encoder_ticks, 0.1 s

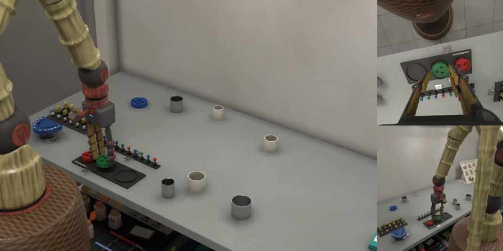R joints -2 -13 49 119 -2 21 15, 377 11 48, 6 -1 -100, 19 98 0, 50. Torso joints 228. Base. Camera -763 -1096 1063, 71 50 -50, 58 -82 0
2022,1903,2603,3403,2026,2290,2218,50,228,0,0,2048

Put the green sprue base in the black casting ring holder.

2022,1904,2603,3402,2026,2291,2218,46,228,0,0,2048
